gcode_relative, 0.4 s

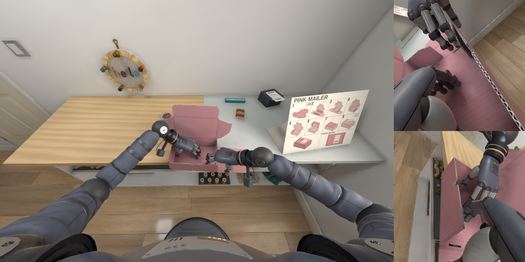R 399 -96 44, 8 19 -98, 39 90 21, 80, tips 15 0 124, 23 94 125, 6 94 125, -10 40 66, -21 39 59. L 470 50 16, 1 -1 -100, 7 100 -1, 84, tips 15 2 124, 21 -96 126, 4 -98 125, -12 -97 121, -28 -97 106. Base. Head 0 50. Camera 125 -1 631, 64 0 -76, 0 -100 0

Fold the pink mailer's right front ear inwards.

T1 G91 G1 X14.1 Y-13.3 Z-0.1 A0.1 B-0.1 C1.9 S80.0
T2 G91 G1 X0.0 Y0.0 Z0.0 A0.0 B0.0 C0.0 S82.1
